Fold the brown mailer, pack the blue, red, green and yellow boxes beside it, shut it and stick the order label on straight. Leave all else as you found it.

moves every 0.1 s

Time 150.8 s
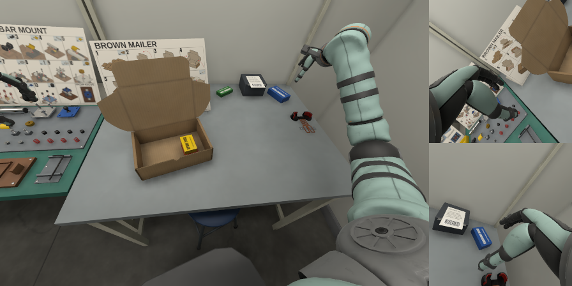C551 R585564396486594532538475589079t513494604i518585605m503585605e603571299 L403557313501599517494517402052t513493605i518428606m504428605e372523215 E478540

B512474538
B508483524
B503493510
hold
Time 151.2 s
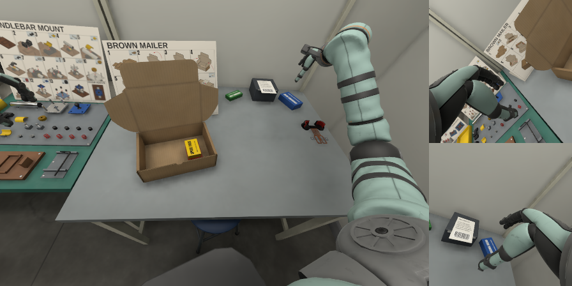C551 R585564395486594533538475589079t513494604i518585605m503585605e603571302 L403557313501599517494517402052t513493605i518428606m504428605e373523212 E478540

hold
hold
hold
hold
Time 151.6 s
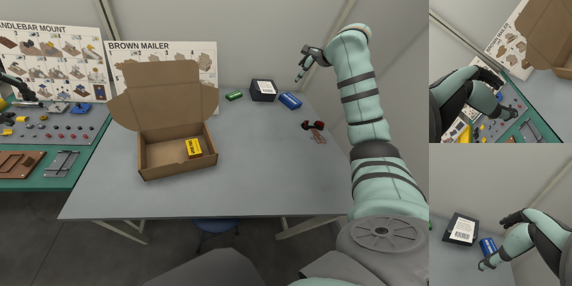C551 R585564396486593533538474589079t513494604i518585605m503585605e603571303 L403557314501599517494517402052t513493605i518428606m504428605e374523214 E478540

hold
hold
hold
R508499501501506502500t500499500m500501500
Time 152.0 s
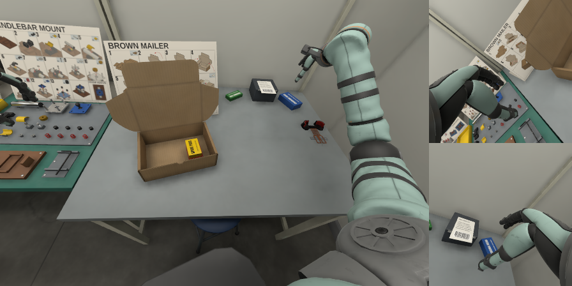C551 R585564396486593533539474588079t513493604i518585605m503585605e604571303 L403557314501599517494517402052t513493605i518428606m504428605e374523214 E478540

R516500504502512504500i500501500m500502500
R519501505503514505500t500499500
R519501505503514506500t500499500i500502500
R519500505503515506500m500501500
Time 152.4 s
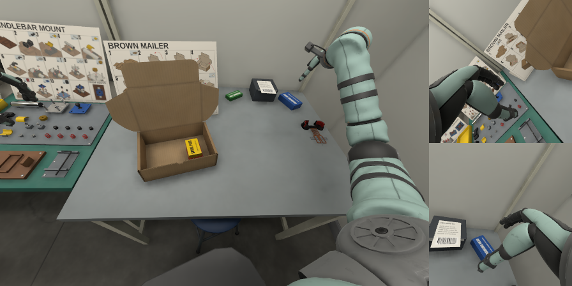C551 R594565399486591540559476577081t513492604i518586605m503587605e603572303 L403557314501599517494517402052t513493605i518428606m504428605e374523214 E478540

R519500505503515505500t500498500m500501500
R519500505503515505500m500501500
R519500505503515505500i500501500m500502500
R519500505503515505500i500501500
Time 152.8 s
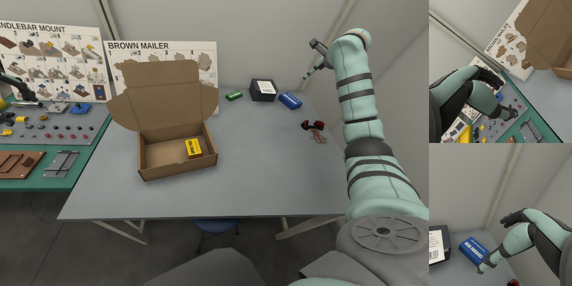C551 R602566402488588545575478563081t513490603i518588605m503588606e601572304 L403557314501599517494517402052t513493605i518428606m504428605e374523214 E478540

R518500505503515505500t500499500i500501500
R517501505503514504500
R515500504503512504500
R509499501502507502500
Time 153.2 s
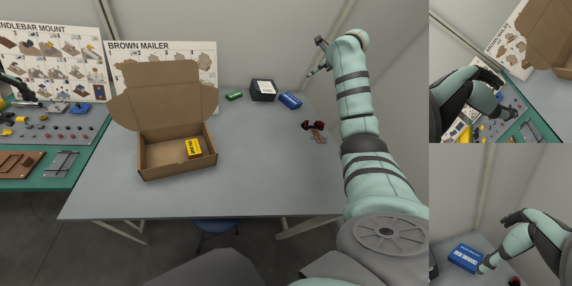C551 R610566405491585551588483544081t513490603i518589604m503589606e599571307 L403557314501599517494517402052t513493605i518428606m504428605e374523214 E478540

hold
hold
R500498499500500500500
hold
hold
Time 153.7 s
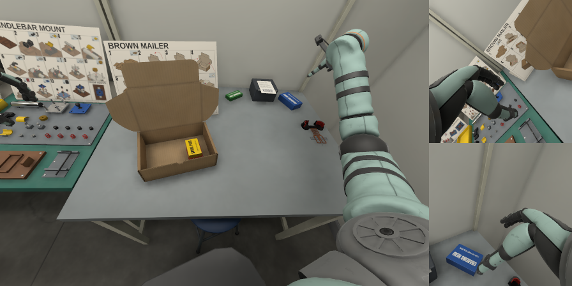C551 R610566405492585552589482543081t513489603i518589604m503589606e598571307 L403557314501599517494517402052t513493605i518428606m504428605e374523214 E478540

R499498498
Re507491498
Re515483494
Re516480494
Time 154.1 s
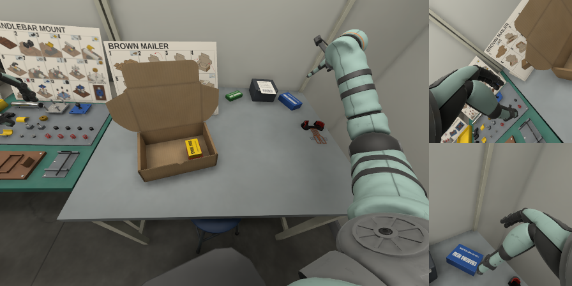C551 R610567405492585552589482543081t513489603i518589604m503589606e602567305 L403557314501599517494517402052t513493605i518428606m504428605e374523214 E478540

Re511483496
hold
hold
hold
R500498499
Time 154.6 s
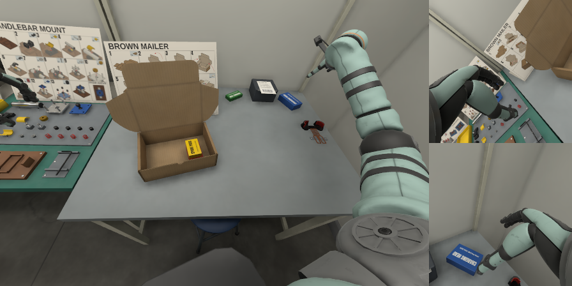C551 R610567405492585552589482543081t513489603i518589604m503589606e605563304 L403557314501599517494517402052t513493605i518428606m504428605e374523214 E478540

hold
R500500498 L500501499
R499507499e495514505 L500508500e497516506
R499516500499500500500e491529509 L499516500499500500500e494530508
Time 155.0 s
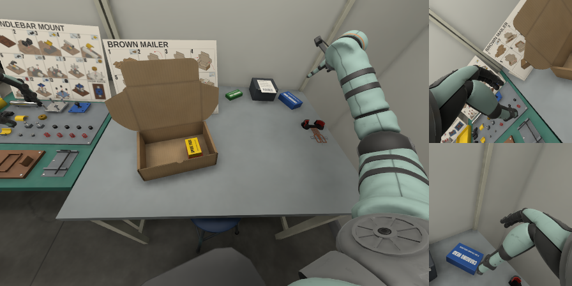C551 R610567404492585551589483543081t513489603i518589604m503589606e605563304 L403558313501599517494517402052t513493605i518428606m504428605e373523214 E478540

R498524501e491538510 L498524501e494535508
R499526501e491541509 L499527502e494535506
R500524500e492538508 L500524499500500499500e494533505
R500518498e494532508 L500518497e495529505
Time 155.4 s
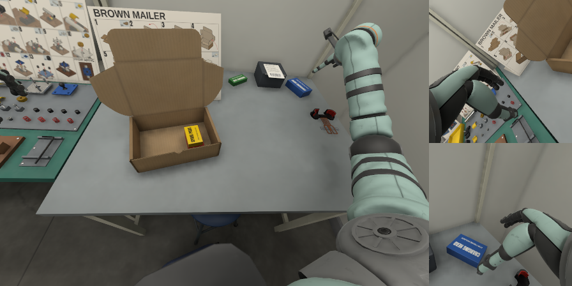C554 R614567397492586551589483543081t513489603i518589604m503589606e605568299 L406557307502599516494516401052t513493605i518428606m504428605e373525210 E478540

R500517497500500499500e493532509 L501518497e495528506
R500516498e492532510 L500517498e496528507
R500517499e491533511 L500517499e496528507
R500516499e489535512 L500517499e495529506
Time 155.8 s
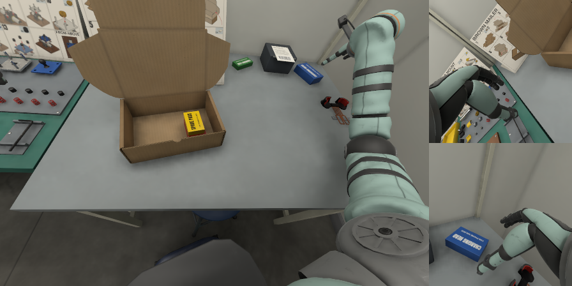C557 R617563390493586550589482542081t513489603i518589604m503589606e605571296 L409553302502599516493516402052t513493605i518428606m504428605e373526206 E478540

R500512498501501500500e487534515 L500513498e496529506
R500505497e484530517 L501505497501500501500e496525506
R501498496501500500500e484517513 L501498496e498514504
R502502500499500500500 L501503502499500500500e500501504
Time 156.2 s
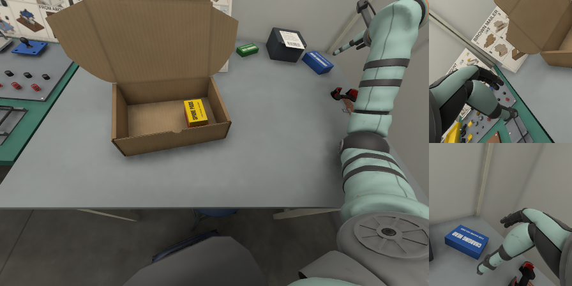C559 R620556384494585551589482541081t513489603i518589604m503589606e603572295 L412546296501598517493518402052t513493605i518428606m504428605e374525203 E478540

L500512505498500499500e499503504
Le500502504
hold
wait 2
Re511492494
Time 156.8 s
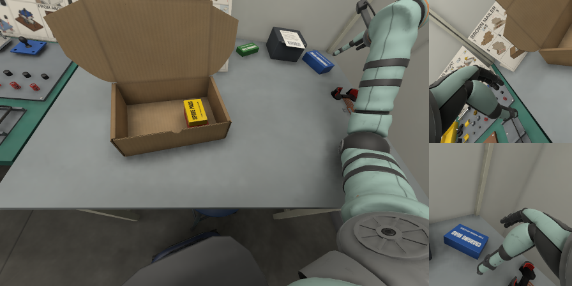C559 R620557384494586551589482541081t513489603i518589604m503589606e604571295 L412547297502599516493516402052t513493605i518428606m504428605e374524203 E478540

R500499500e524481487
Re527473484
Re525469484 L500499498
Re522465485
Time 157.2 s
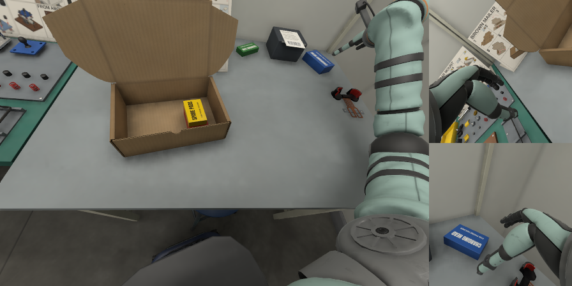C559 R620557384494586551589482541081t513489603i518589604m503589606e614561288 L412547297502599516493516402052t513493605i518428606m504428605e374524203 E478540

R500499498e515470489
Re506484495
hold
hold
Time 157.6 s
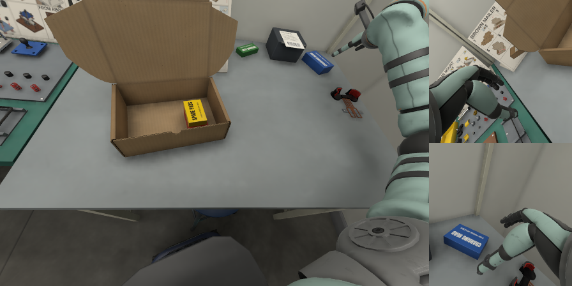C559 R620557385494586551589482541081t513489603i518589604m503589606e619553285 L411548297502599516493516402052t513493605i518428606m504428605e374525203 E478540

hold
R500505510
R501513522501499500500
R502520532501498501500
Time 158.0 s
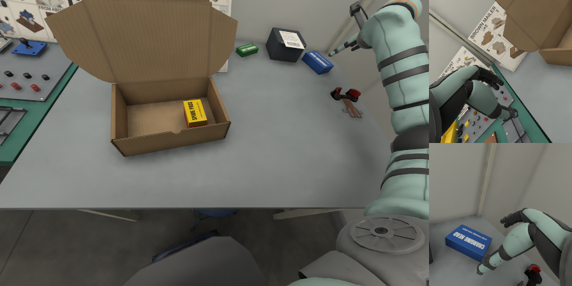C559 R620559388494586551589482541081t513489603i518589604m503589606e616554288 L411548297502599516493516402052t513493605i518428606m504428605e374525203 E478540

R503524538501498501500
R502525536
R500525529502499500500t500501500i500499500
R499526518t500506502i500496501m500498500
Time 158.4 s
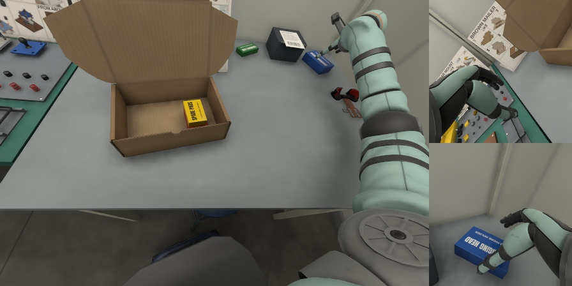C559 R622572405491586551589484544081t513490603i518588605m503589606e604556299 L411548297502599516493516402052t513493605i518428606m504428605e374524203 E478540

R499526508501499499500t500502501i500498501
R499521502t500501501m500497500
R500514499
R500507498
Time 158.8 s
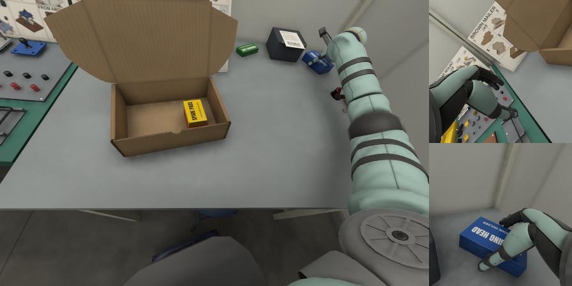C559 R622582408491585551588483544080t513493604i518585606m503586605e601560300 L411548297502599516493516402052t513493605i518428606m504428605e374524203 E478540

hold
hold
Rt500505501i500500499m500498500
Rt500510501i500494500m500492500
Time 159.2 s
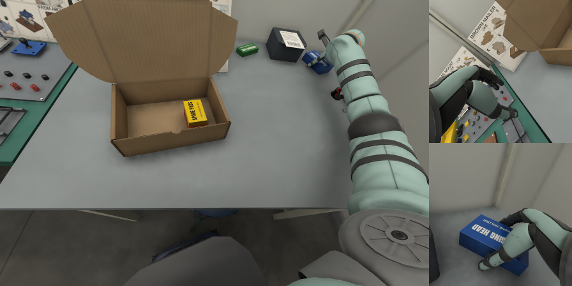C559 R622583408491585552588482544077t513495604i518584606m503585605e602560300 L411548297502599516493516402052t513493605i518428606m504428605e374525203 E478540

Rt500513501i500491500m500489500
Rt500511500i500505499m500488500
Rt500503500i500505499m500500499
Rt500513501i500493502m500499500
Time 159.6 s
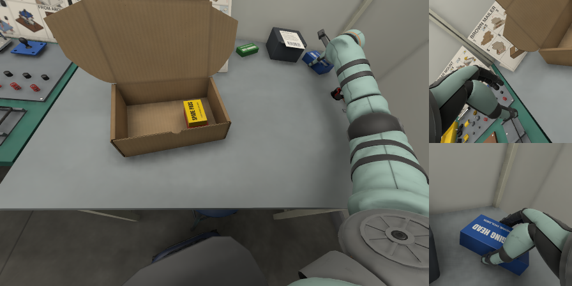C559 R622583408491585552588482544066t513503605i518584606m503577605e601560300 L411548297502599516493516402052t513493605i518428606m504428605e374525203 E478540

Rt501526499i499482503m500493500
Rt502530497i499480502m500489499
Rt502531495i499481501m500488498
hold
Ri499484501
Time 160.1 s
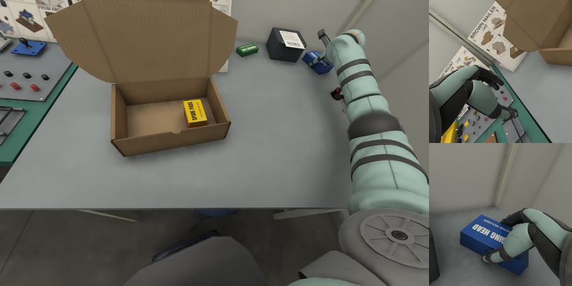C559 R622583408491585552588483544059t513505605i517578607m503575605e601560300 L411548297502599516493516402052t513493605i518428606m504428605e374525203 E478540

Rm501490499
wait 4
R499496498
R499486496
R498476491
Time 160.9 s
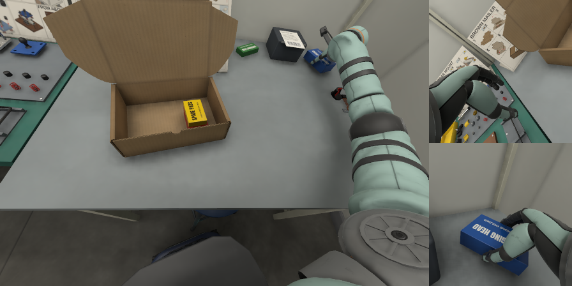C559 R621580407491585551588483544059t513505605i517578607m503576605e602560300 L411548297502599516493516402052t513493605i518428606m504428605e374524203 E478540

R495473477
R493475464
R493479463e527496475
R494485471e519494482
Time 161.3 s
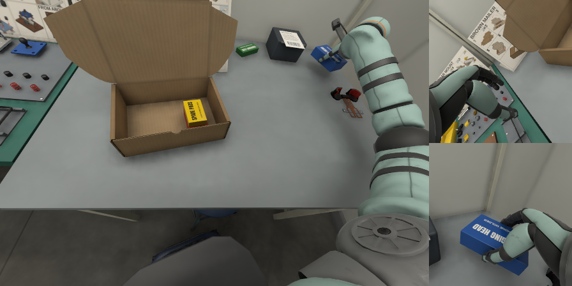C559 R619570395491585552588482544059t513505605i517578607m503576605e613558290 L411548297502599516493516402052t513493605i518428606m504428605e374525203 E478540

R496492484
hold
hold
R500497498t500530495i500485501m500489499
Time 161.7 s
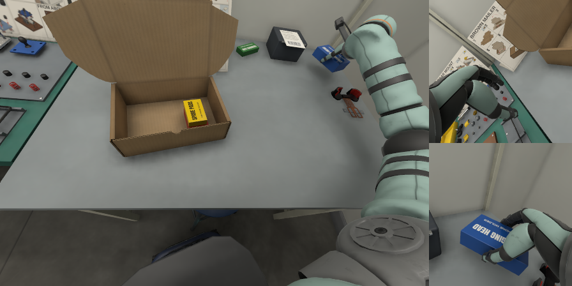C559 R618569391491585552588482544059t513505605i517578607m503576605e616557287 L411548297502599516493516402052t513493605i518428606m504428605e374524203 E478540

R500495497
R498488496
R495478496
R493468494
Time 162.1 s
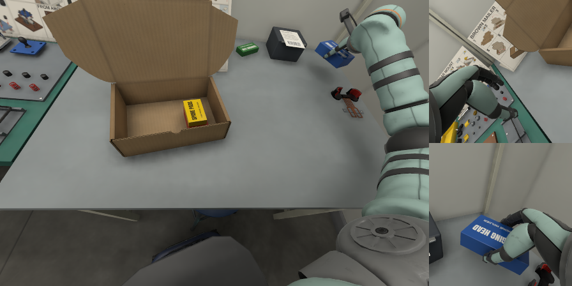C559 R617563390491585552588483544059t512505605i518578607m503576605e616556288 L411548297502599516493516402052t513493605i518428606m504428605e374524203 E478540

R493463493
R494468494
R495477495
R498487497
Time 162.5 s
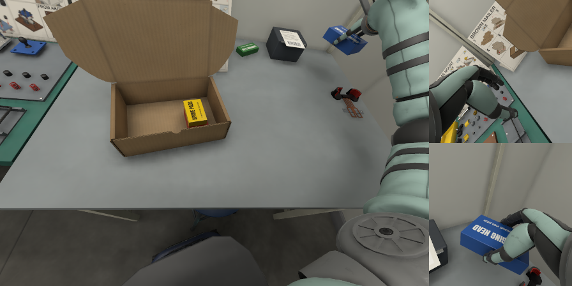C559 R614551389491585552588482544059t512505605i518578607m503576605e615551290 L411548297502599516493516402052t513493605i518428606m504428605e374524203 E478540

Rt503530495
hold
hold
R499497498
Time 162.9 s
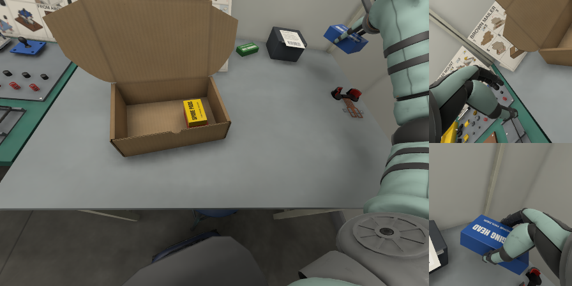C559 R614551389491585552588483544059t512505605i518578607m503576605e615550290 L411548297502599516493516402052t513493605i518428606m504428605e374524203 E478540

hold
R500494498 L500495498
R501487497501500500500e496495501 L500488497e500496502
R501478496e494489501 L500479497501500500500e501488501
